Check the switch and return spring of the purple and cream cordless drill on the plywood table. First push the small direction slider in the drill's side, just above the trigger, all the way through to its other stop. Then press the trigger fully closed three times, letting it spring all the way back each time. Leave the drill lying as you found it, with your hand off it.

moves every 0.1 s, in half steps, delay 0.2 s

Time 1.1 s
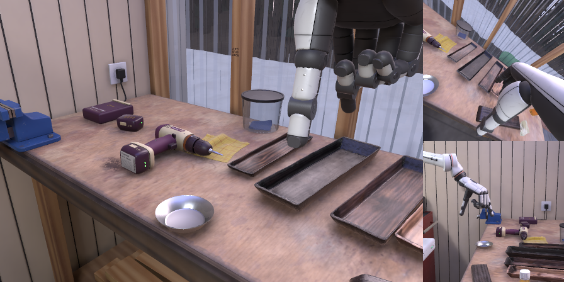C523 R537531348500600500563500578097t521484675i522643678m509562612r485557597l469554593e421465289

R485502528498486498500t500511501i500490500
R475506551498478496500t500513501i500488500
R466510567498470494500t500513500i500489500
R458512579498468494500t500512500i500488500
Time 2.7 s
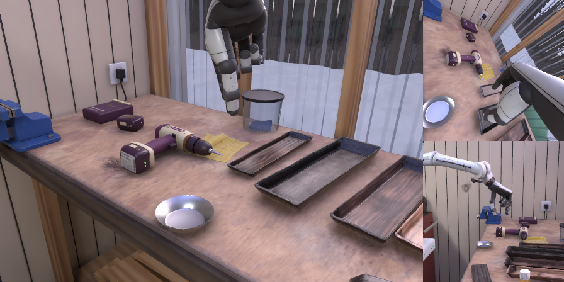C523 R508542408514599502490500599042t522522676i522610678m509562605r486557593l469556584e435467303

R456528585506468496500i499501500
R456530585506468496500
R456534587506466496500
R458538583506466496500
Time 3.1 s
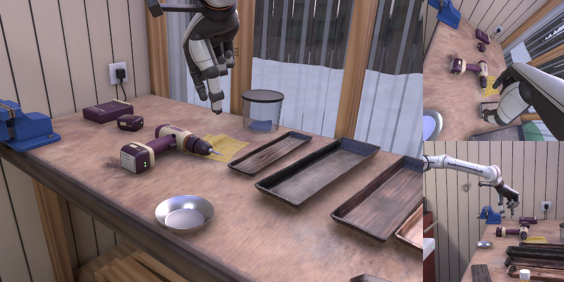C523 R499548428517598507466499594046t522520676i522613678m509562605r486557594l470556585e440471314

R460542581506468496500
R464548573508468496500
R470552561508468498500
R477550545508470498500
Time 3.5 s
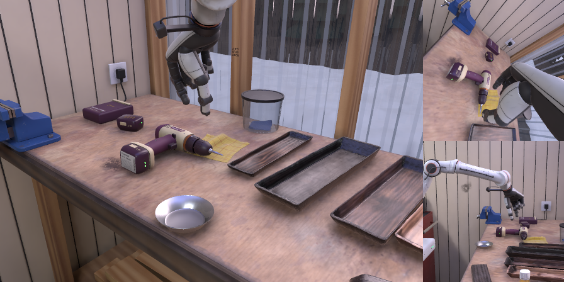C523 R490557447518597513444499583046t522520676i521613678m509562605r486557594l470556585e446478328

R487548528506474498500
R492538516506480500500
R498528506504488500500
R500516498502494500500
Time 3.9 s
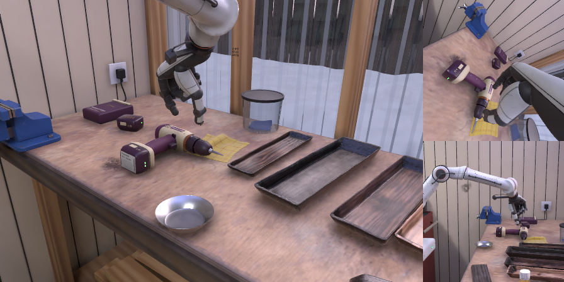C523 R484568459517596520427498568046t522520676i521613678m509562605r486557594l470556585e450486338

hold
hold
hold
R502498498
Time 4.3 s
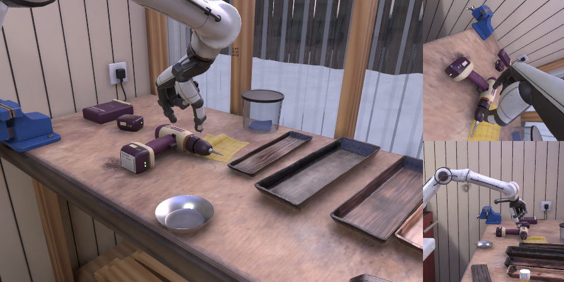C523 R484572460516596523423498563046t522520676i521613678m509562605r486557594l470556585e451488340

hold
R504504500
R508514504502498500500
R508524504
R504526502500498500500
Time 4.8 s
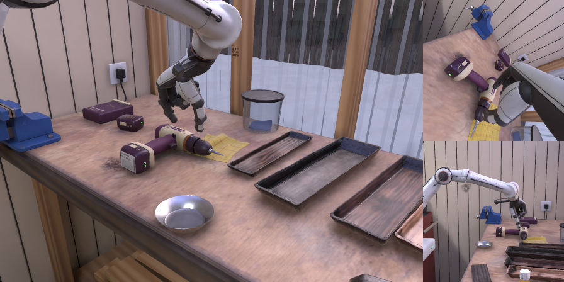C523 R484573460516596523423497563046t522520676i521613678m509562605r486557594l470556585e452489341

R500524498
R500522498
R500520498502500500500
R498518496
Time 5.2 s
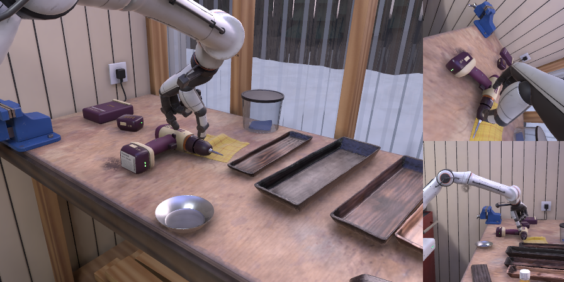C523 R485579461515596523422497562046t522520676i521613678m509562605r486557594l470556585e453491343

R500518496
R500520496
R500516496i501500500
R500512496
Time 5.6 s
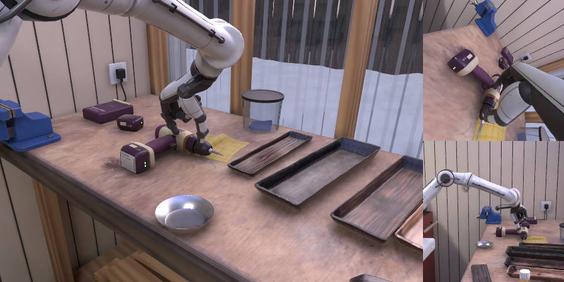C523 R485582461515596524422496562046t522520676i520613678m509562605r486557594l470556585e453492343

Ri502500501
R500512496
R500504496
R500494494
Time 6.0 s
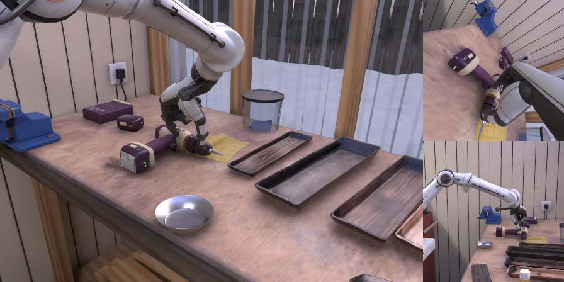C523 R485583461514596525422495562046t522520676i521613677m509562605r486557594l470556585e454492343

hold
R498506496
R500510496
R500512496
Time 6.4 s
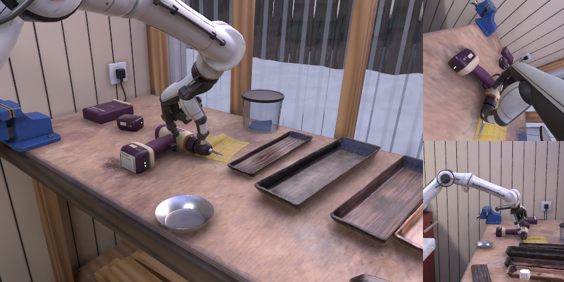C523 R485583461515596524422496562046t522520676i522613678m509562605r486557594l470556585e454492343

R500514496
hold
Ri500501500
hold
